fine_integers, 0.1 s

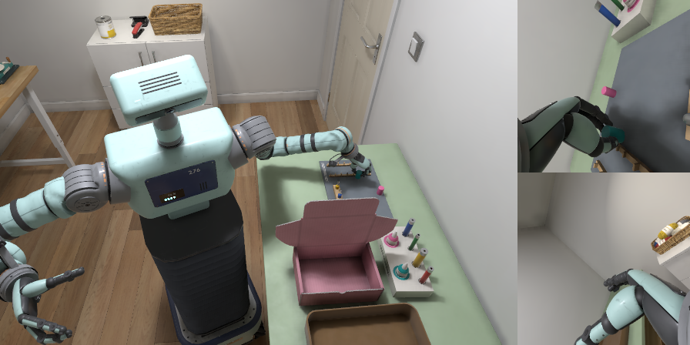R 413 -244 1269, 29 95 10, 96 -29 -2, 81, tips 13 -10 103, 18 89 104, 3 90 105. L 57 664 854, -20 21 -96, -72 -70 0, 14, tips 13 -25 104, 20 -51 105, 5 -51 105. Base. Camera 751 -40 1804, -65 26 -72, 39 92 -2
41261,-24374,126879,-13481,-9733,-14652,8060,1260,-1034,10330,1783,8897,10428,338,8961,10529,5654,66399,85361,-27624,11685,4072,1381,1305,-2507,10432,1984,-5147,10525,505,-5149,10521,0,0,0

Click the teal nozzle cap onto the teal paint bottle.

41259,-24376,126854,-13483,-9731,-14647,8060,1258,-1031,10331,1784,8896,10429,337,8960,10529,5632,66351,86836,-27631,11687,4084,0,1501,-4633,9625,1799,-4040,10124,441,-4121,10050,0,2,-3
